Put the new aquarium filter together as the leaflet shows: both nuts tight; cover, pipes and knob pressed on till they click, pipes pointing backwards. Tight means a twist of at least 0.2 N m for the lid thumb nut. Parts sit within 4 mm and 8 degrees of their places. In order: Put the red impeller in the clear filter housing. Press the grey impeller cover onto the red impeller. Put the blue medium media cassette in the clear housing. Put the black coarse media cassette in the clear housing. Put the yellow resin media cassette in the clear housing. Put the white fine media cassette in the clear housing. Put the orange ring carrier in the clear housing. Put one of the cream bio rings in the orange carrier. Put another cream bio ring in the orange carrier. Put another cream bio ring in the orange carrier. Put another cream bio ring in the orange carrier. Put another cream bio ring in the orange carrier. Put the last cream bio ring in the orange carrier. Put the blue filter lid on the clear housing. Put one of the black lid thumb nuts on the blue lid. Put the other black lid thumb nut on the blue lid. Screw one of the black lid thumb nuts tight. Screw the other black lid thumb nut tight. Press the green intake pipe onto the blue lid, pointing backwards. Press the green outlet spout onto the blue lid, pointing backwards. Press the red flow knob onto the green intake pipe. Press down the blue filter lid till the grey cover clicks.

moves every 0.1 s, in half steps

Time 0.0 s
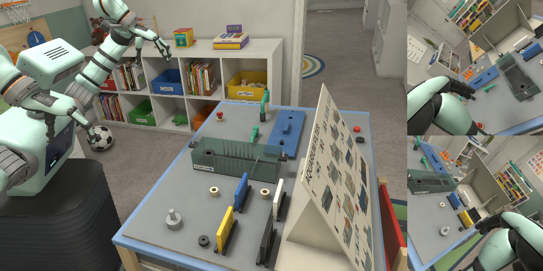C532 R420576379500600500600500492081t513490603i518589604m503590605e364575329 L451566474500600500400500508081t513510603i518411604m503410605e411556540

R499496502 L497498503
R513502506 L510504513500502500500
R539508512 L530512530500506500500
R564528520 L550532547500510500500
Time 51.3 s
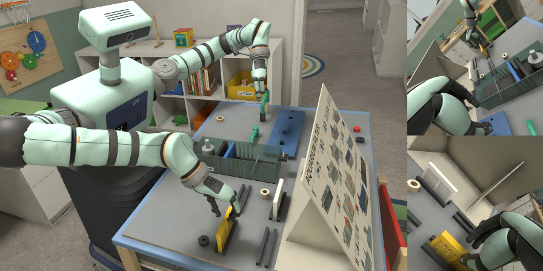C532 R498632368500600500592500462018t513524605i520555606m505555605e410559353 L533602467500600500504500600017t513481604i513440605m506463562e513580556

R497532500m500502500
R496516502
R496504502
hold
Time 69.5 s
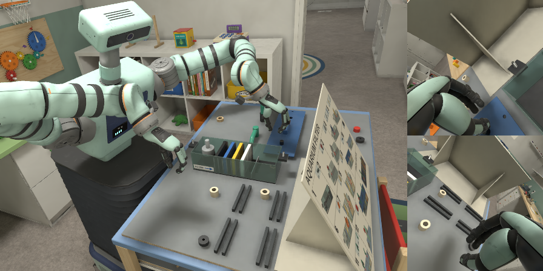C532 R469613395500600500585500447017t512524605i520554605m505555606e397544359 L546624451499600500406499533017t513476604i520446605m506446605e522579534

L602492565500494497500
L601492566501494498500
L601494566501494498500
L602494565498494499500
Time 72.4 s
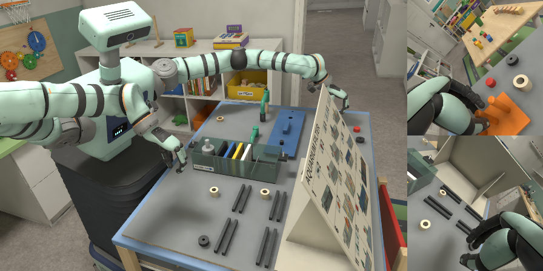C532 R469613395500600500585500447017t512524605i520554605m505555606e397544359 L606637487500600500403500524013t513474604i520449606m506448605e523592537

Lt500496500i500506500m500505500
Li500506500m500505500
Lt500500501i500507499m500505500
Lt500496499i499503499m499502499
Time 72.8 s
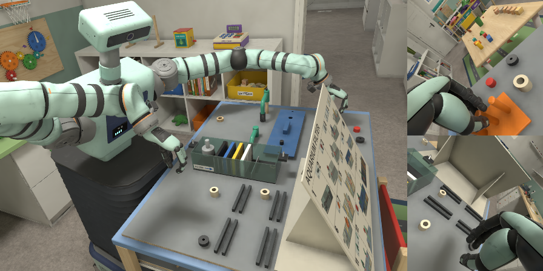C532 R469613395500600500585500447017t512524605i520554605m505555606e397544359 L606637487500600500403500524006t513473605i521456606m506453606e523592537

Lt501488496i498504498m499504497
Lt502480492i498505497m499507495
L497494500t502487495i499504498m500506497
L497492500t501488496i499505498m500507497
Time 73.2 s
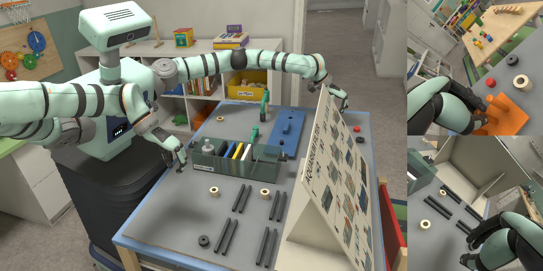C532 R469613395500600500585500447017t512524605i520554605m505555606e397544359 L606637487500600500403500524003t513469604i520456605m505452605e523592537

L497476500m500508497e501488493
L496450499
L484424492497500500500
L465400479496502502500
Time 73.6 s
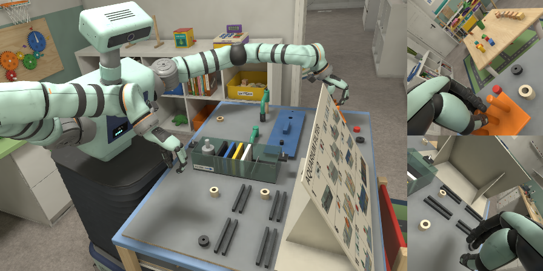C532 R469613395500600500585500447017t512524605i520554605m505555606e397544359 L604625486500600499403500524003t513470604i520456605m506452605e522587538

L447398464493504502500t500487495m499508496
L429412448490504502500t501485495i498506498m499509496
L414436438489504504500t501484494m499510495
L404456430489506504500t501483493i498507497
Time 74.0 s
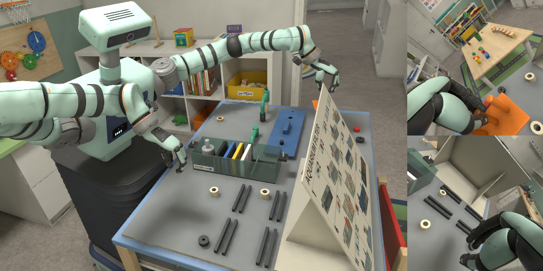C532 R469613395500600500585500447017t512524605i520554605m505555606e397544359 L588608474499600492404501527003t513469604i519456605m506452605e520580541

L400472427488506505500m499511495
L398484425486506507500e499486494
L398492425486508507500
L398494425486508507500
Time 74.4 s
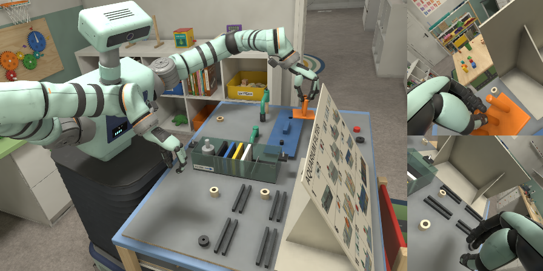C532 R469613395500600500584500447017t512524605i520554605m505555606e397544359 L566606457495598483405501532002t513469604i519456605m506452606e519576542

L398498425486506507500
L398502425485506506500
L398508425486506507500
L398512425488506505500
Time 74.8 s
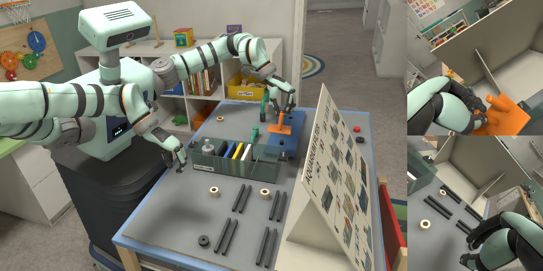C532 R469613395500600500584500447017t512524605i520554605m505555606e397544359 L546607442491596474406501535002t513469604i519456605m505452606e521576536

L414518438489506504500
L439526457492504504500
L465524476495502503500t500484494i499506498m499512494
L485510493497502503500t499487495i499504498m499510494
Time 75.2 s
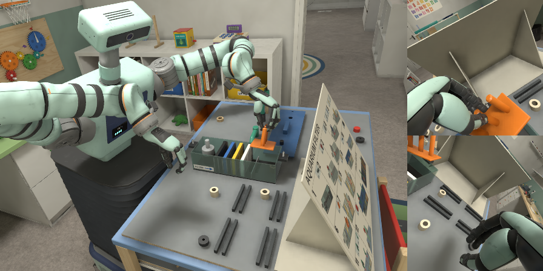C532 R469613395500600500585500447017t512524605i520554605m505555606e397544359 L532613431488594469407501538002t513469604i520456605m505452606e523579529

Lt499490496i499503499m499509495
Li499503499
hold
L499500502498502496500
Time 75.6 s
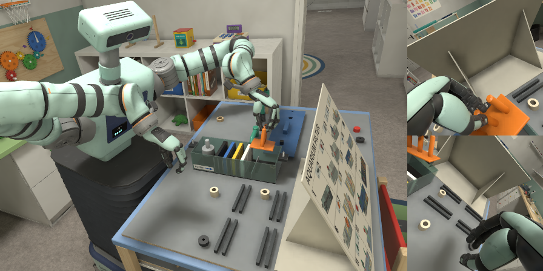C532 R469613395500600500585500447017t512524605i520554605m505555606e397544359 L532613431488594468408501538003t513470604i520456605m505452605e523579529

L497506500496506492500
L497512500496508489500
L496516502495508488500
L496522505496506492500
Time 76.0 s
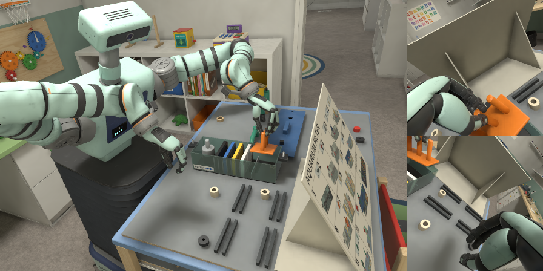C532 R469613395500600500585500447017t512524605i520554605m505555606e397544359 L532616431493594466410509543003t513470604i520456605m505452605e523582531

L499528507498504496500
L502532507
L502532501503500500500
L499524494511500496500
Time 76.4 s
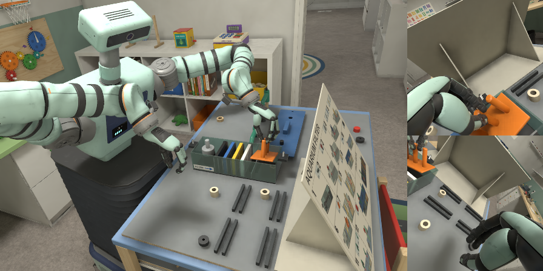C532 R469613395500600500584500447017t512524605i520554605m505555606e397544359 L533624432494594468411510544003t513470604i520456605m505452605e523586532

L495510488521500491500e507492457
L494500485525500489500e506482445
L494498482525500489500t499487495m500509495
L494498482525500489500t498489496i500502499m500509496
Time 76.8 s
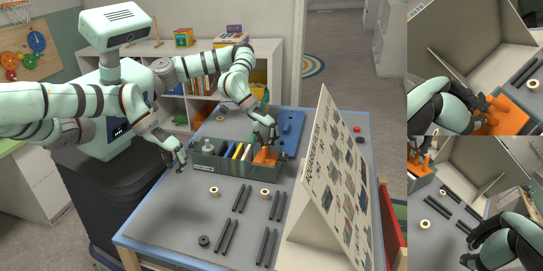C532 R469613395500600500584500447017t512524605i520554605m505555606e397544359 L532626429500599483411508546003t512469604i520456605m505452605e525583522

L496500483525500489500
L497506487521500491500
L501516493
L501524498
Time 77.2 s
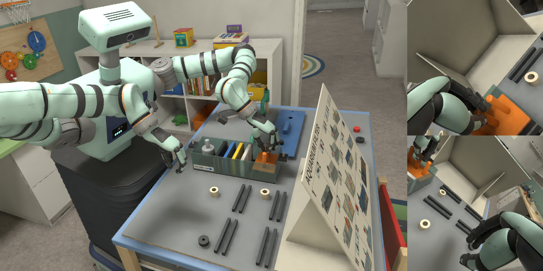C532 R469613395500600500585500447017t512524605i520554605m505555606e397544359 L533629427506600497412507547003t512469604i520456605m505452605e525582513

L499528502
L495528503
L495528503
L496518502
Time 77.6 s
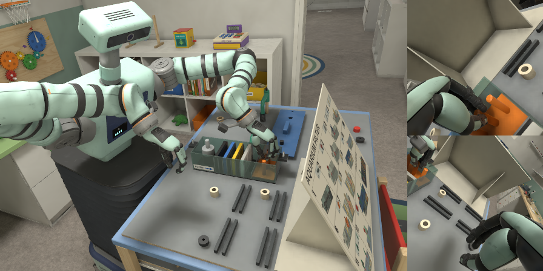C532 R469613395500600500585500447017t512524605i520554605m505555606e397544359 L532636427506600497412507547003t512469604i520456605m505452605e525586513

L496506502
hold
L499498502
Lt499488496m499510494
Lt499494498i499501499m500505497
L499496502t500499500i500499500m500500501
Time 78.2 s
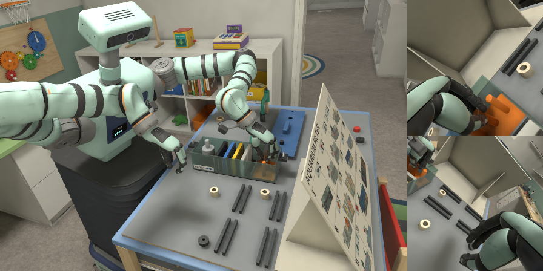C532 R469613395500600500585500447017t512524605i520554605m505555606e397544359 L532636427506600497412507547003t512470604i520456605m505452605e525587513

L499494502501500498500t500501500m500499501
Lt500502500i500498500m500498500
L499494502t500502500i500498500m500498499
Lt500503500i500497500m500497499
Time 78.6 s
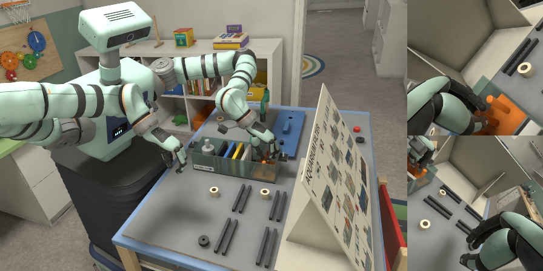C532 R469613395500600500585500447017t512524605i520554605m505555606e397544359 L532636427507600497412507547008t512472604i520454605m505449605e525586513

L497484500t500505500i500491500m500495500
L497466500
L495448493498508499500
L492436478497526497500
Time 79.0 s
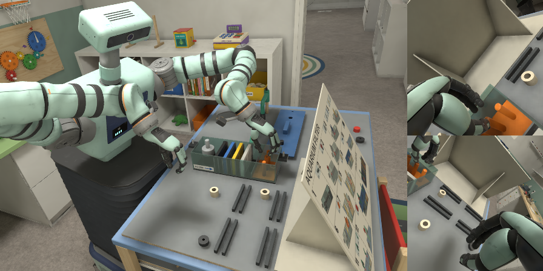C532 R469613395500600500585500447017t512524605i520554605m505555606e397544359 L531627425507600496415508552019t512476604i520446605m505444606e525583513

L493440471498534496500
L493458474497532495500
L494478482497522497500
hold
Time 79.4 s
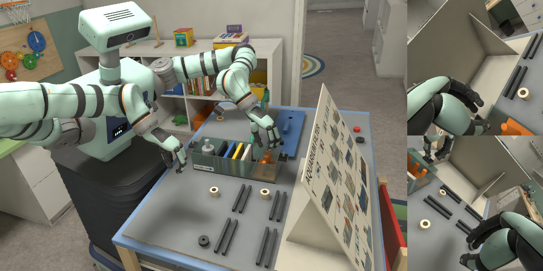C532 R469613395500600500585500447017t512524605i520554605m505555606e397544359 L531620420508599493427511567019t512477604i520445605m505444606e525582513

L497496500
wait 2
L499496502i500498501m500501499
Lt500508502i499490503m500507495
Lt500520502i498478502m499518480
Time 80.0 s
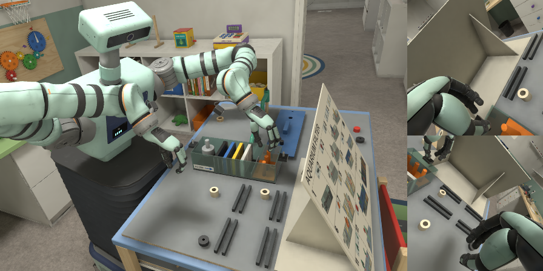C532 R469613395500600500585500447017t512524605i520554605m505555606e397544359 L531620420508599493427511567024t512480605i520439607m505449602e525582513

Lt500529500i495472499m500519466
Lt501527498i496476497m500510469
Li495486496m501501478
Lm501500489
